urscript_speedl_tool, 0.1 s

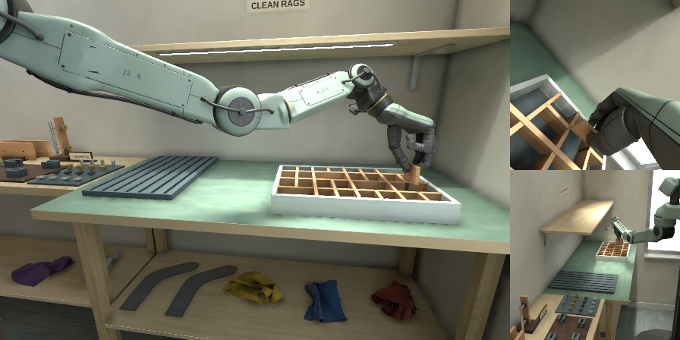R 405 186 659, 9 96 -26, 99 -12 -11, 4, tips 20 43 148, 31 67 150, 9 67 149, -13 45 71. Base. Camera 295, 0 28 96, 100 2 0

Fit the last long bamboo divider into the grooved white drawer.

speedl(in_tool([-0.014, -0.001, 0.013, 0.01, -0.03, 0.09]), a=5)
rq_move(255)
set_thumb([0.000, 0.000, 0.000])
set_index([0.000, 0.000, 0.000])
set_middle([0.000, 0.000, 0.000])
set_ring([0.000, 0.000, 0.000])
set_base([0.000, 0.000, 0.00])
